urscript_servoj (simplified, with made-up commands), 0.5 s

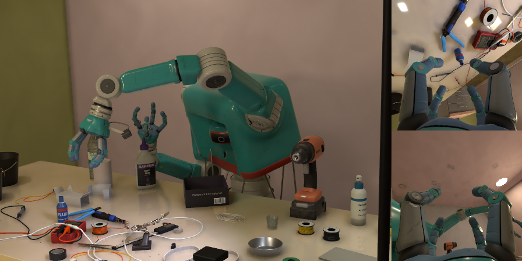R joints 5 -1 -10 127 147 -57 59, 331 -134 837, 8 44 90, 57 72 -40, 74, tips 0 -44 123, 44 0 123, 0 44 123, -44 0 123. L joints 135 57 -124 69 -61 58 136, 697 302 807, 40 1 -91, -28 96 -11, 65, tips 0 39 123, 40 0 124, 0 -39 123, -39 0 123. Torso joints 142. Camera 1139 1988 1238, -41 -89 -21, -90 43 -4
right: servoj([0.0833, -0.0093, -0.1737, 2.2193, 2.5729, -1.0000, 1.0343])
right: rq_move(105)
right: set_thumb([0.000, -0.044, 0.123])
right: set_index([0.044, 0.000, 0.123])
right: set_middle([0.000, 0.044, 0.123])
right: set_ring([-0.044, 0.000, 0.123])
left: servoj([2.3551, 0.9973, -2.1672, 1.2097, -1.0607, 1.0096, 2.3721])
left: rq_move(124)
left: set_thumb([0.000, 0.039, 0.123])
left: set_index([0.040, 0.000, 0.124])
left: set_middle([0.000, -0.039, 0.123])
left: set_ring([-0.039, 0.000, 0.123])
set_torso([0.142])

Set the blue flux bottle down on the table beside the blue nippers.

halt
